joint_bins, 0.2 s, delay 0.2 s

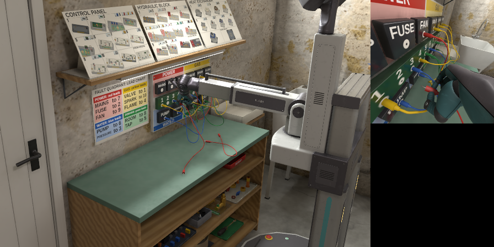R joints -5 93 164 -37 -77 114, 786 -51 235, 46 4 -89, -9 -99 -9, 0, tips 19 35 104, 19 58 104, 7 33 71, -8 29 64, -17 31 56. Torso joints 688. Base. Camera -420 1893 1027, 48 -80 -37, -85 -52 2

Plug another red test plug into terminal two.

128 126 135 128 129 129 0 128 128 128 128 128 128 128 128 128 128 128 128 128 128 128 128 128 128 128
